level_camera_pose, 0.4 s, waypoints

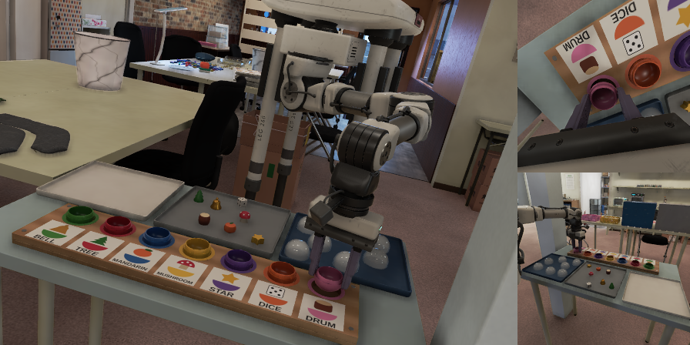R 185 363 617, 0 100 0, -89 0 46, 47. Base. Camera 411, 6 32 95, 98 -17 0
R546591404500600500411500546047 B500500500

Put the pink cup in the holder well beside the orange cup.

R546594404500600500411500546045
